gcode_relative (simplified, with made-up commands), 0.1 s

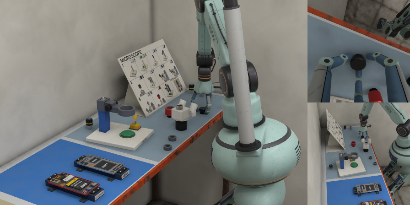R 182 -392 780, 0 -1 -100, 36 93 -1, 43, tips 0 -29 147, 26 15 146, -26 15 147. Base. Camera -305 1759 1683, 30 -88 -37, -95 -32 -1

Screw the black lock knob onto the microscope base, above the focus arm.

G91 G1 X0.0 Y0.0 Z0.0 A0.0 B0.0 C0.0 S34.6
M100 (thumb) 0.0 1.3 0.0
M100 (index) -1.6 -1.2 0.0
M100 (middle) 1.0 -0.4 0.0
